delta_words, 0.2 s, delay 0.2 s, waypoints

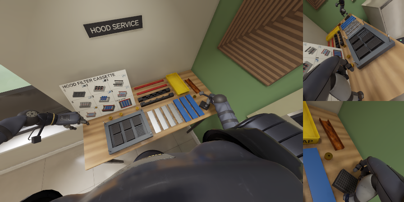R 440 693 412, 0 100 0, 54 0 84, 42, tips 15 8 124, 15 86 125, 6 44 74, -10 40 66, -22 39 60. L -433 610 198, 0 100 0, -93 0 -38, 40, tips 15 -9 124, 15 -84 126, 6 -44 74, -10 -40 66, -21 -39 60. Base. Head -18 58. Camera 747, 0 85 53, 100 0 0

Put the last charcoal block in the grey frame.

R right 2 down 1 cw 1 close 1t500500499i500500500m501500500r500500499l500500500 L right 1 tipleft 1 close 1t500500500i500500500m500500500r500500500l500500500 B500500500 E499500
